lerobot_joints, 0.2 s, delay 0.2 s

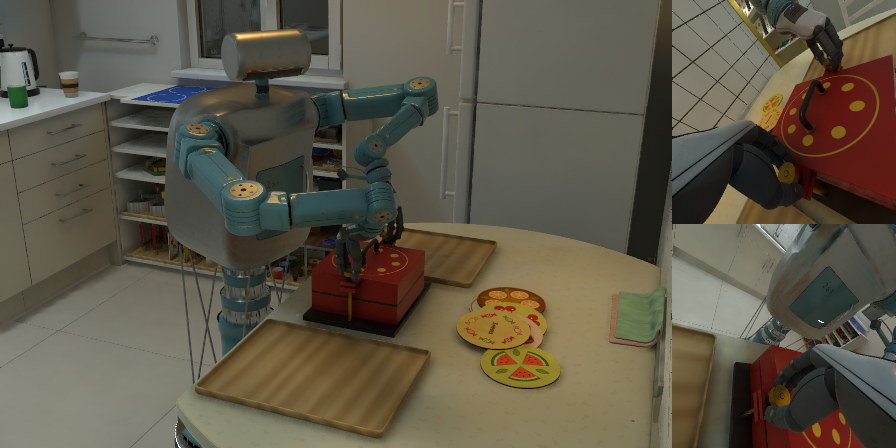R joints 86 31 -76 74 112 -104 -105, 479 -172 898, 0 0 -100, -88 48 0, 25, tips 15 26 125, 24 66 126, 7 66 126. L joints 113 35 -115 133 45 -64 89, 428 74 898, 0 0 -100, -92 40 0, 25, tips 15 -24 125, 24 -63 126, 7 -65 126. Torso joints 249. Base. Camera 1369 -1509 1614, -53 77 -35, 82 57 -1
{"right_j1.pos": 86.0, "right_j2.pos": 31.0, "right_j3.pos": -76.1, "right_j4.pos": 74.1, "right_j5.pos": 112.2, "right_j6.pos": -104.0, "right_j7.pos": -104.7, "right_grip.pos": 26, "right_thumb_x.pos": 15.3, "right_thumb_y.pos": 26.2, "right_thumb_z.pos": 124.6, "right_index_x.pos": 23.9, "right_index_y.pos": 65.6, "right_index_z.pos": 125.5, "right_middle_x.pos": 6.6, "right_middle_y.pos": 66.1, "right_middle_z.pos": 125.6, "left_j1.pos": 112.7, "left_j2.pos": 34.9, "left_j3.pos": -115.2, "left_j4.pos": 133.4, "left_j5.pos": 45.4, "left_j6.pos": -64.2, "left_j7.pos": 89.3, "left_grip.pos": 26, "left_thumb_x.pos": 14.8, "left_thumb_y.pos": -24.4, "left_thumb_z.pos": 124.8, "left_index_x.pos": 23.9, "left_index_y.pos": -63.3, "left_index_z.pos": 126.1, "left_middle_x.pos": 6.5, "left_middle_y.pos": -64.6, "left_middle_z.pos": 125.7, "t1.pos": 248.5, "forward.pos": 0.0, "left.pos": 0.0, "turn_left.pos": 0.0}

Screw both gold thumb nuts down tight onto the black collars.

{"right_j1.pos": 86.0, "right_j2.pos": 30.9, "right_j3.pos": -76.1, "right_j4.pos": 74.0, "right_j5.pos": 112.2, "right_j6.pos": -104.0, "right_j7.pos": -104.7, "right_grip.pos": 5, "right_thumb_x.pos": 19.5, "right_thumb_y.pos": 66.7, "right_thumb_z.pos": 106.5, "right_index_x.pos": 20.9, "right_index_y.pos": 46.3, "right_index_z.pos": 118.4, "right_middle_x.pos": 5.5, "right_middle_y.pos": 47.7, "right_middle_z.pos": 116.3, "left_j1.pos": 112.6, "left_j2.pos": 35.2, "left_j3.pos": -115.3, "left_j4.pos": 133.4, "left_j5.pos": 45.3, "left_j6.pos": -64.1, "left_j7.pos": 89.2, "left_grip.pos": 4, "left_thumb_x.pos": 20.1, "left_thumb_y.pos": -67.1, "left_thumb_z.pos": 106.4, "left_index_x.pos": 21.1, "left_index_y.pos": -44.8, "left_index_z.pos": 118.5, "left_middle_x.pos": 5.4, "left_middle_y.pos": -47.1, "left_middle_z.pos": 117.1, "t1.pos": 248.5, "forward.pos": 0.1, "left.pos": 0.0, "turn_left.pos": 0.0}
